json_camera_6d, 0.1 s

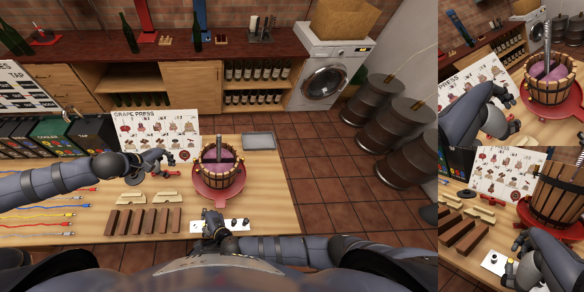R -70 334 713, -43 53 73, -11 -84 53, 14, tips 17 26 106, 17 67 108, 7 43 74, -10 40 66, -21 39 60. L -189 86 628, 29 61 74, -23 80 -56, 28, tips 15 -25 124, 24 -68 126, 6 -68 125, -10 -40 66, -21 -39 60. Base. Head 0 55. Camera 831, 0 -57 -82
{"right": {"position": [-0.070, 0.334, 0.713], "rotation": [-0.893, -0.149, -0.424, -0.114, -0.837, 0.534], "gripper": 0.014, "thumb": [0.017, 0.026, 0.106], "index": [0.017, 0.067, 0.108], "middle": [0.007, 0.043, 0.074], "ring": [-0.010, 0.040, 0.066], "little": [-0.021, 0.039, 0.060]}, "left": {"position": [-0.189, 0.086, 0.628], "rotation": [0.927, 0.007, -0.376, -0.233, 0.796, -0.559], "gripper": 0.028, "thumb": [0.015, -0.025, 0.124], "index": [0.024, -0.068, 0.126], "middle": [0.006, -0.068, 0.125], "ring": [-0.010, -0.040, 0.066], "little": [-0.021, -0.039, 0.060]}, "base": [0.000, 0.000, 0.000], "head": [0.000, 0.961]}

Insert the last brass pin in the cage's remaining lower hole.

{"right": {"position": [-0.070, 0.335, 0.716], "rotation": [-0.894, -0.149, -0.424, -0.114, -0.837, 0.534], "gripper": 0.014, "thumb": [0.018, 0.027, 0.107], "index": [0.017, 0.067, 0.108], "middle": [0.007, 0.044, 0.073], "ring": [-0.010, 0.040, 0.066], "little": [-0.021, 0.039, 0.060]}, "left": {"position": [-0.189, 0.086, 0.628], "rotation": [0.927, 0.007, -0.376, -0.233, 0.796, -0.559], "gripper": 0.028, "thumb": [0.015, -0.025, 0.125], "index": [0.023, -0.068, 0.126], "middle": [0.006, -0.068, 0.125], "ring": [-0.010, -0.040, 0.067], "little": [-0.021, -0.038, 0.059]}, "base": [0.000, 0.000, 0.000], "head": [-0.001, 0.960]}
